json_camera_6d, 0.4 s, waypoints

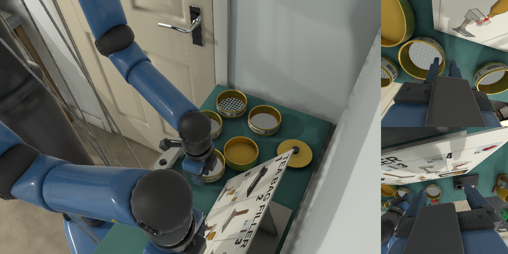R -14 228 557, 9 62 78, -50 70 -51, 94. L 30 140 898, 9 62 78, -43 73 -53, 28. Base. Camera 826, -9 -62 -78
{"right": {"position": [-0.014, 0.228, 0.557], "rotation": [0.861, 0.346, -0.374, -0.502, 0.701, -0.506], "gripper": 0.094}, "left": {"position": [0.030, 0.140, 0.898], "rotation": [0.899, 0.287, -0.330, -0.429, 0.729, -0.533], "gripper": 0.028}, "base": [0.000, 0.000, 0.000]}

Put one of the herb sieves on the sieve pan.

{"right": {"position": [-0.014, 0.228, 0.557], "rotation": [0.861, 0.346, -0.374, -0.502, 0.702, -0.506], "gripper": 0.094}, "left": {"position": [0.031, 0.146, 0.905], "rotation": [0.899, 0.286, -0.333, -0.429, 0.730, -0.532], "gripper": 0.028}, "base": [0.000, 0.000, 0.000]}
